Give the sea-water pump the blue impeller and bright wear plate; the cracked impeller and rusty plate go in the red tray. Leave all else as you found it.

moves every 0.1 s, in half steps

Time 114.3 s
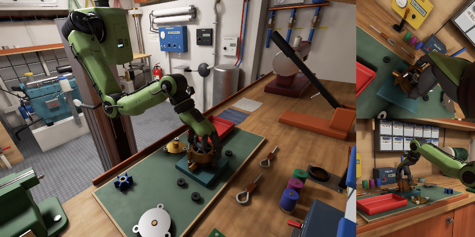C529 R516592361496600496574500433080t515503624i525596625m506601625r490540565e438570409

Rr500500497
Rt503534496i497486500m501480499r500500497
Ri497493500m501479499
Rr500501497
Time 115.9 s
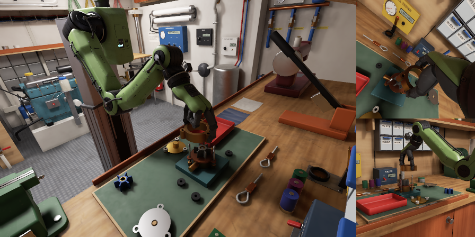C529 R510571359495600496568500427075t516505625i525589626m504600625r490542557e440565402

R418496471500532500500
R419502473500534500500
R424504474500534500500t500532496i496491500m504478499r500501499
R427512477500534500500
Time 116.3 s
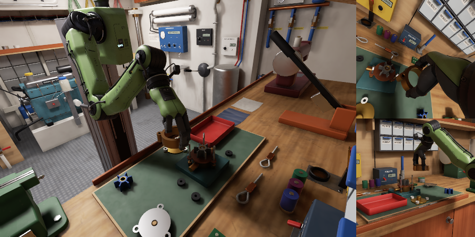C529 R494572353495600496548499412075t516505625i525589626m504600625r490543556e428567397

R434530478500530500500
R448558483500520500500
R463582488500510500500
R474592493
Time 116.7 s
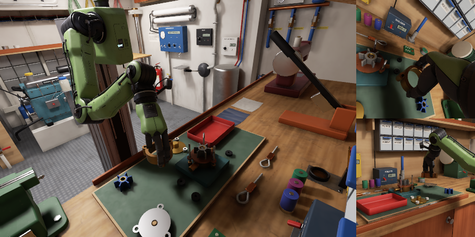C529 R483584350494600497534499406075t515505625i525589626m505600625r490543556e415570396

R480590495
R484584497501496501500
R489570498501494501500
R494548500501496499500t500532496m504478499
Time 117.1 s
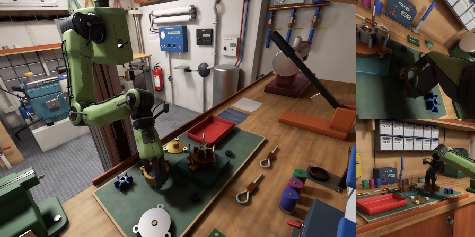C529 R479602348494600498535500407075t515505625i525589626m505600625r490543556e407574400

R499524501
R500506503500500497500
hold
hold
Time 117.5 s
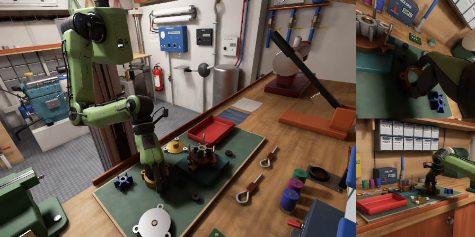C529 R479605349495600498536500407075t513505624i525589626m505601625r490543556e406574401

R500498500
hold
Rt504532496i495490500m503477499
hold
R499500499t504529497i497491500m502479499
R499502499t502513500i498496500m502490500
R497502500t500499500i500501500m500501500
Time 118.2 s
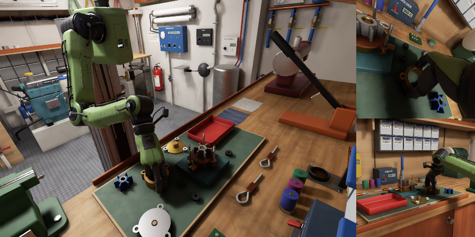C529 R479605349495600498536500407075t513505624i525589626m505601625r490543556e406574401

R497504500t500498500i500502500m500502500
Rt500497500i500503500m500502500
Rt500497500i499504500m501503500
Rt501488499i499511499r500499503
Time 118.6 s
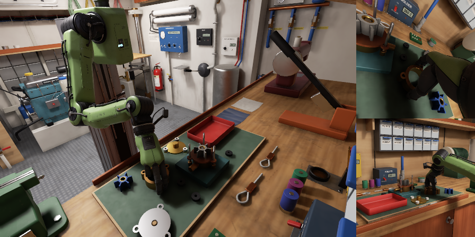C529 R479606349495600498536500407083t512501624i526593626m505605625r490543556e406574401

Rt502486499i498512499r500499505
Ri497512497r500499505
Ri499505499m501500500r500499505
Rt501500500r500499505
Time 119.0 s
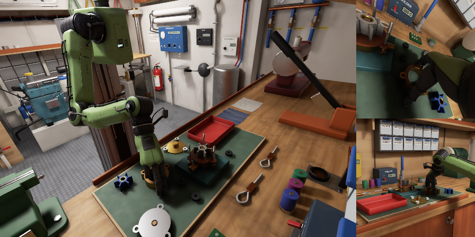C529 R479606349495600498536500407096t514487623i523607624m506606625r490542562e406574401

Ri500499500r500499504
hold
Ri500499500r500499501
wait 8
R500498500
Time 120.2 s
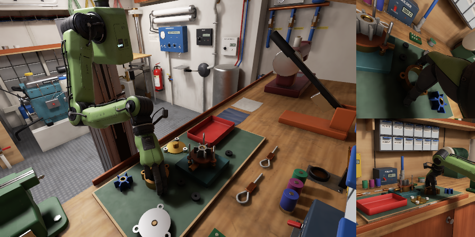C529 R479606349495600498536500407096t515488623i524606624m506606625r490540566e406574401

R500488500499500501500
R501474501
R501460501499500504500
R500454500499500504500
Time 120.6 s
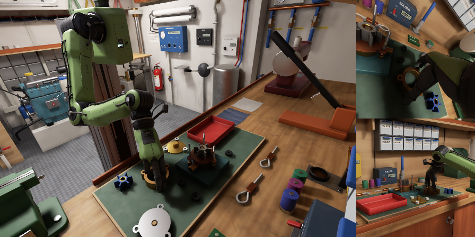C529 R479600349493600497536500407096t515488623i524606624m507606625r490540566e407574400

R500466500499500504500
R500486500
hold
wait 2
Ri499500500m500497501
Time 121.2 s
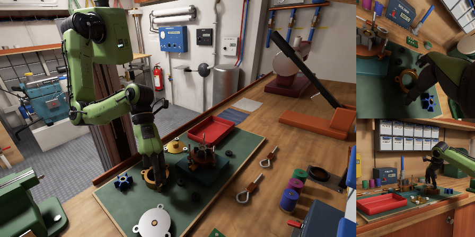C529 R479597349492600497536500407096t515488623i524606624m507606625r490540566e408573399

Ri497500500m499481498
Ri494500500m498453483
Ri493500500m499445459
Rm501463455
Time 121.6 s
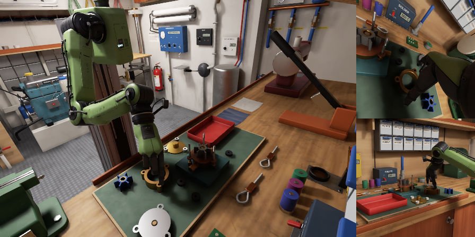C529 R479597349492600497536500407075t515488623i517606624m505549595r490540566e408573399

Rm501487470
hold
Rm500500496
R501498501t500504501i500498501
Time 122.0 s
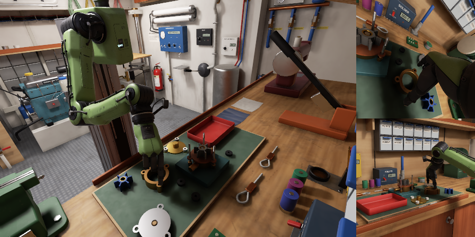C529 R479597349492600497536500407072t515488623i515606624m506544575r490540566e408573399

R516484506499490501500t500515502i499490502
R536466514496478502500t500516501i499489501
R552452520494470503500t500512500i500487500
R561446523494466503500t500510500i500489500
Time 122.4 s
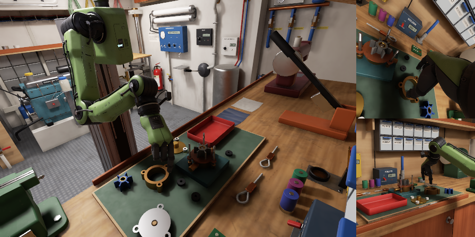C529 R487589351491599493551498414047t515505624i515591625m506544574r490540566e414572399

R562444524493466505500t500513500i500487500
R562444524493466505500t500514500i500487500
R561452523495466506500t500511500i500488500
R561464523495466506500t500499500i500498500
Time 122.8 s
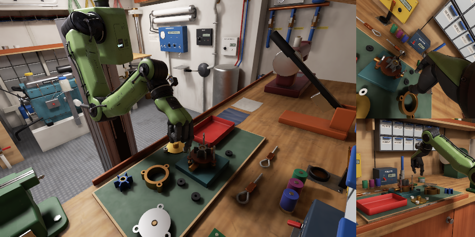C529 R499579356490599486571497429025t515520625i515575625m506544574r490540566e427570401

R559476524495466506500t501508498i501490498m500500499r500500499
R561486525495466506500t500502500i500495500m500500501r500500501
R559494524495466509500t500503500
R558498523495468509500t501508499i501493499m501500500r500500499
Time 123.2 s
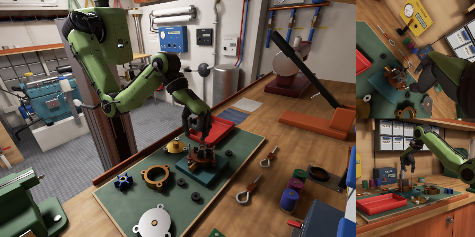C529 R512576360489597480586499449019t515523624i515571625m506544574r490540566e438568405

R542500516496478504500t500499500i499500500r500500499
R520500508499490501500t500498500i500502500m500500501
Rm500500501r500500501
hold
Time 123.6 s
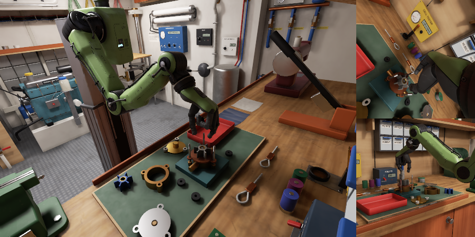C529 R516576361489597478590500455019t515523624i516571625m507544575r490540566e443566407

hold
hold
R499506499506510497500
R497512497510520492500
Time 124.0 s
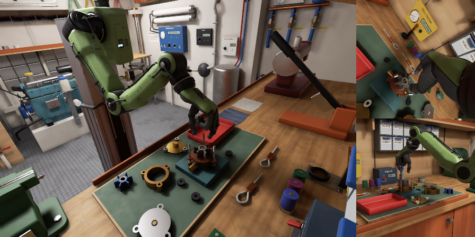C529 R516577361489598481587500451020t515523624i516571625m507544575r490540566e442566407

R498526496512522492500
R500538497511518494500
R500544497
R500546500
